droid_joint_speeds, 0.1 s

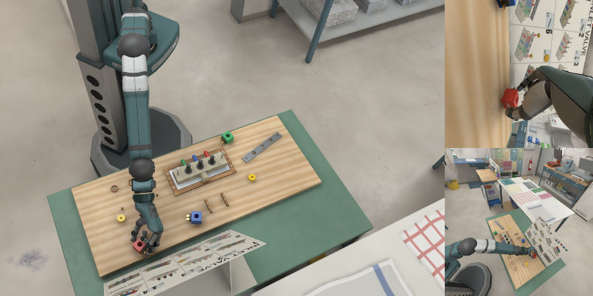R joints 57 55 73 -8 -53, 479 -668 45, -12 -69 -71, 95 -28 11, 30, tips 15 16 124, 15 79 126, 6 43 74. Torso joints 595. Base. Camera 791 -979 1264, -17 51 -84, 90 44 8

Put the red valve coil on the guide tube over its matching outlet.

[0.00, 0.01, 0.05, -0.13, -0.09, 0.72, 0.000, 0.016, 0.000, 0.000, -0.009, 0.000, 0.000, 0.000, -0.011, 0.000, 0.000, 0.000, 0.00]
